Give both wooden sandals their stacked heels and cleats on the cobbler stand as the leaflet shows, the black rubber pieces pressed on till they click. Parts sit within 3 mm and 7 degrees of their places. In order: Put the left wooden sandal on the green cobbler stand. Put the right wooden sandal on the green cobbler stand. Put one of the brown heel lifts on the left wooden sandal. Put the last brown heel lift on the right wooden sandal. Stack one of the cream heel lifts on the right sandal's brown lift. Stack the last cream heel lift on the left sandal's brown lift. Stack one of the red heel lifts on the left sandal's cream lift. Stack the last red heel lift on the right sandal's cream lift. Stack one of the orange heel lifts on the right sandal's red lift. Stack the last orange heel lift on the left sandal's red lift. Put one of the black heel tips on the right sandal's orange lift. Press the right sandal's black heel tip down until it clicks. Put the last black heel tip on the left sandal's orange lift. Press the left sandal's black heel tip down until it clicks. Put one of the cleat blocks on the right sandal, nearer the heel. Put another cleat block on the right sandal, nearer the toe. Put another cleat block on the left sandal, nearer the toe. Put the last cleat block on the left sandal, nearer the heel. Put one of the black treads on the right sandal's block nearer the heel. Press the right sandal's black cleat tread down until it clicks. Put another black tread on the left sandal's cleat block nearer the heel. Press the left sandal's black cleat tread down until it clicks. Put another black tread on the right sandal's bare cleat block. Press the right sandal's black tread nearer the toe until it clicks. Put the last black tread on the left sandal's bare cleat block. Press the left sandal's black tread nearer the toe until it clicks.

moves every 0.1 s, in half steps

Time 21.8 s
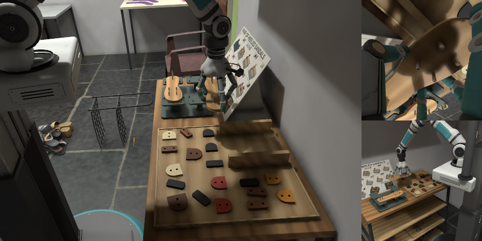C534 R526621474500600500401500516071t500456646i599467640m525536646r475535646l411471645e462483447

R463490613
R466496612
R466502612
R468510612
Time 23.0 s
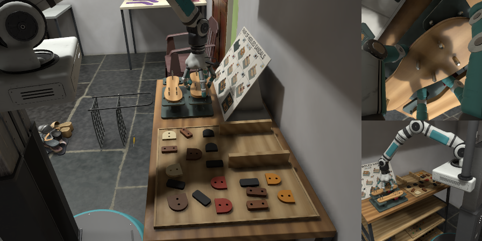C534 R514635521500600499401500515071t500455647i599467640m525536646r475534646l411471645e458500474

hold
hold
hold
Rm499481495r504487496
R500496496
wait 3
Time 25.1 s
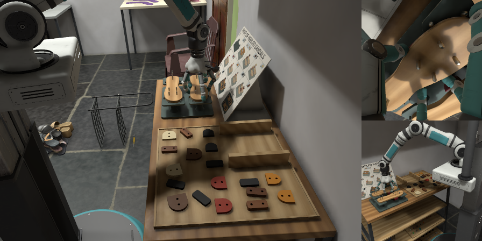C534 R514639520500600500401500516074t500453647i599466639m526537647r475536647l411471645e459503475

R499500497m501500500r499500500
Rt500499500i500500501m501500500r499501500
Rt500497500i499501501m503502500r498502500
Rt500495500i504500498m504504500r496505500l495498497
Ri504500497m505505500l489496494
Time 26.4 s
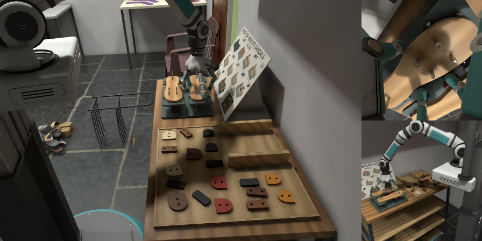C534 R514637520499600500402499517086t500449647i611464631m530542647r471541647l389464631e459500474

R491456441500544500500t500509498m495493498
R489464424500560500500t500505500m497496500r503496500
R487474413500568500500t500504498m497497499r503496498
R486482410500572500500t500504497m497496497r503496497
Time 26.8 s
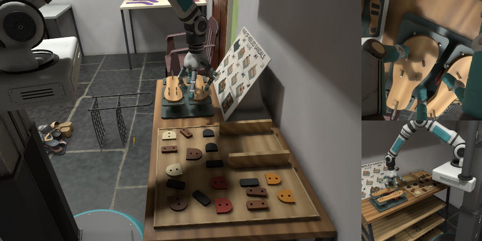C534 R511629505500600501417500556073t500456646i613463629m526536646r474536646l389464631e457489466

R487488408499572502500t500504499m497496499r501498500
R485492407499572502500t500508497i498501502m495493497r503495500l501500500
R484494409497572501500t500501500i500501500m500499500r500499500l498499498
R484496409498572499500t500503499i499501501m498498499r503496498l499500499
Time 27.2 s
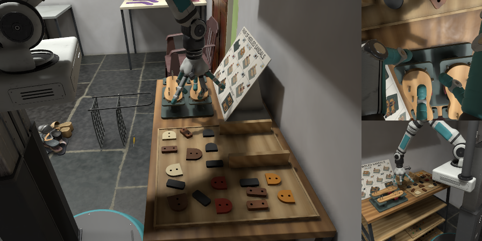C534 R508627486500600500458500591060t500463643i612464630m522530643r477532645l391465633e456481456

R487498408500570500500t500505498i496501503m497496498r504495497l501500501
R485500407500572500500i494501505l506502505
R485502407499572502500i494502505l507502506
R486504410499572502500t500493501i504499496m504505501r497505500l496499496
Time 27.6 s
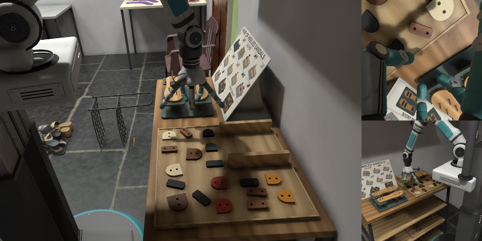C534 R505627469500600500504500600051t500467641i608465633m520527642r480528642l393465635e457477447

R484504409500572500500i506498495l494498495
R485506407498570499500
R485506407498570499500r498502500l496499496
R486508410500572500500
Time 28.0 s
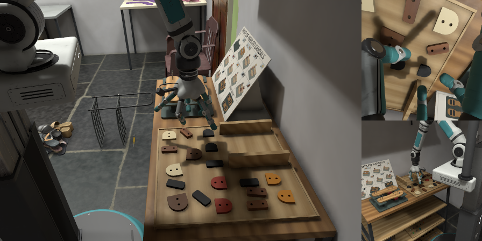C534 R502629447500600500560500580064t500460642i613463629m524532643r477533643l389464631e458475437

R486508410500572500500
R485510407499572502500
R485512407499572502500
R486514410498572499500
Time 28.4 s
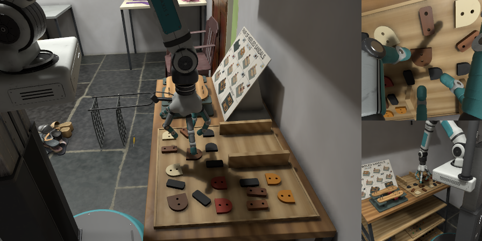C534 R499631428500600501593500538065t500460642i613463629m524533643r476533643l387464629e459475426

R486514410498570499500
R484514409500570500500
R484516409500572500500
R486518410498572499500
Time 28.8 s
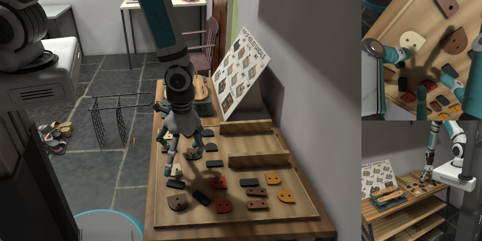C534 R496634411500600501600500492065t500460642i613463629m524533643r476533643l387464629e460477413

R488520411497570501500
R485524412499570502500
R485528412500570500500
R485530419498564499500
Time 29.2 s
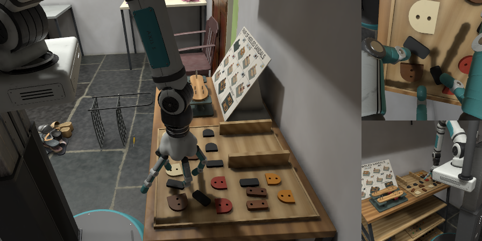C534 R493640392500600501582501443065t500460642i613463629m524533643r476533643l387464629e461482400

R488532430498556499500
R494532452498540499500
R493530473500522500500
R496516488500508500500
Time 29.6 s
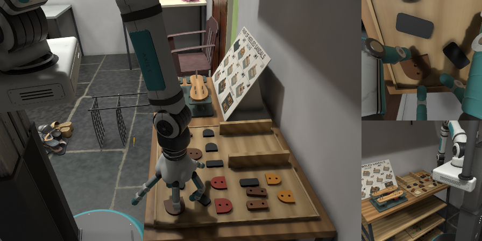C534 R491648379500600501555500417065t500460642i613463629m524533643r476533643l387464629e463488392

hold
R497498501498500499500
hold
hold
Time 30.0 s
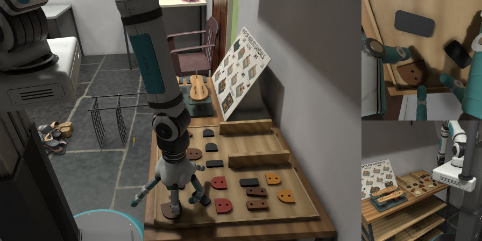C534 R491648378500600500554500416065t500460642i613463629m524533643r476533643l387464629e463488391

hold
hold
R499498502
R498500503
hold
